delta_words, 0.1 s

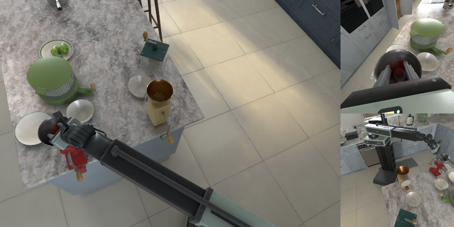R -370 862 350, -62 70 34, 48 0 88, 43. Camera 1097, 8 88 46, 100 -9 0

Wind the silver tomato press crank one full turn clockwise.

R left 6 up 11 away 3 tipaway 2 tipleft 3
